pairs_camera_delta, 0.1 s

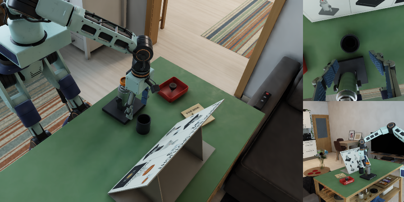R -57 26 1075, -10 69 72, -55 56 -62, 88. Base. Camera 1670, 9 -69 -72

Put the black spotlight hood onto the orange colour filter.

position x=+2 y=+3 z=+0 rotation rx=-0.2 ry=+0.2 rz=-0.2 | base forward=+0 left=+0 turn_left=+0.0
